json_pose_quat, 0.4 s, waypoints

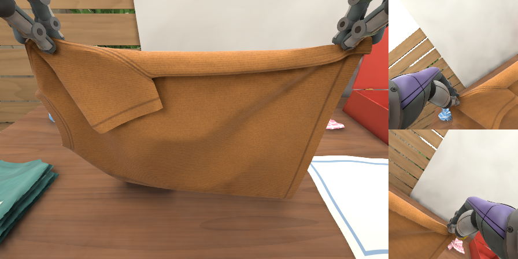R 451 -181 335, 42 0 -91, 91 0 42, 0, tips 16 44 124, 22 51 126, 7 52 126, -12 47 122. L 451 170 335, 43 0 -90, -90 0 -43, 0, tips 17 -39 126, 22 -52 126, 8 -54 127, -12 -47 122. Base. Head 0 35. Camera 219 0 369, 82 0 -58, 0 -100 0
{"right": {"position": [0.451, -0.181, 0.335], "rotation": [0.152, 0.692, 0.689, 0.152], "gripper": 0.000, "thumb": [0.016, 0.044, 0.124], "index": [0.022, 0.051, 0.126], "middle": [0.007, 0.052, 0.126], "ring": [-0.012, 0.047, 0.122]}, "left": {"position": [0.451, 0.170, 0.335], "rotation": [0.155, -0.690, 0.690, -0.154], "gripper": 0.000, "thumb": [0.017, -0.039, 0.126], "index": [0.022, -0.052, 0.126], "middle": [0.008, -0.054, 0.127], "ring": [-0.012, -0.047, 0.122]}, "base": [0.000, 0.000, 0.000], "head": [-0.001, 0.618]}

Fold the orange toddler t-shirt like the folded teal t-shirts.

{"right": {"position": [0.421, -0.181, 0.385], "rotation": [0.156, 0.691, 0.689, 0.155], "thumb": [0.021, 0.083, 0.100], "index": [0.018, 0.025, 0.113], "middle": [0.005, 0.039, 0.118], "ring": [-0.012, 0.048, 0.122]}, "left": {"position": [0.421, 0.170, 0.385], "rotation": [0.182, -0.683, 0.684, -0.181], "thumb": [0.021, -0.083, 0.099], "index": [0.017, -0.024, 0.111], "middle": [0.005, -0.038, 0.118]}}
